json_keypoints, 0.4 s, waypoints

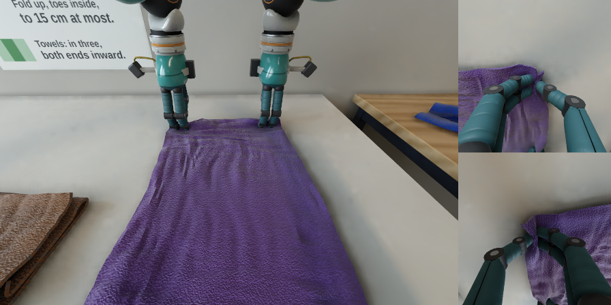R 588 -88 838, -1 0 -100, -100 2 1, 4, tips 0 -10 146, 12 10 146, -12 11 146. L 576 111 839, 0 0 -100, 100 -3 0, 4, tips 0 10 146, 12 -10 146, -12 -10 146. Base. Head 0 39. Camera 193 0 1055, 78 0 -63, 0 -100 0
{"right": {"points": [589.1, -88.5, 958.2, 599.6, -88.3, 838.1, 575.7, -87.8, 838.3], "thumb": [0.0, -10.3, 145.7], "index": [11.5, 10.3, 146.1], "middle": [-11.5, 11.1, 146.0]}, "left": {"points": [576.3, 110.3, 959.0, 588.1, 110.4, 839.0, 564.4, 111.1, 839.0], "thumb": [0.0, 10.4, 145.8], "index": [11.5, -10.4, 146.3], "middle": [-11.5, -10.5, 146.3]}, "base": [0.0, 0.0, 0.000], "head": [0.001, 0.680]}

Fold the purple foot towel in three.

{"right": {"points": [587.8, -89.5, 955.0, 596.3, -89.2, 834.9, 576.3, -88.8, 835.2], "thumb": [0.0, -8.0, 145.8], "index": [11.5, 3.1, 147.0], "middle": [-11.5, 5.1, 146.4]}, "left": {"points": [575.6, 110.2, 956.0, 585.2, 110.5, 836.0, 565.2, 111.1, 836.0], "thumb": [0.0, 7.4, 145.8], "index": [11.5, -4.4, 146.5], "middle": [-11.5, -3.3, 146.9]}, "base": [-0.2, 0.0, 0.000], "head": [-0.001, 0.680]}
